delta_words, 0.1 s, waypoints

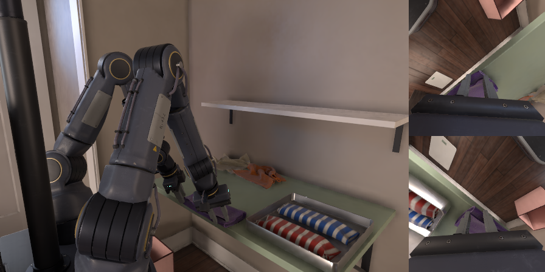R 51 456 778, 31 91 27, -95 29 10, 29. L -91 457 942, 31 91 27, 4 -29 96, 28. Base. Camera 489, 0 22 98, 100 1 0

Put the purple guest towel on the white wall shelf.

R left 4 near 4 tipnear 2 ccw 2 tipleft 1 L left 4 near 5 tipnear 1 cw 2 tipleft 2 open 1 B501500500
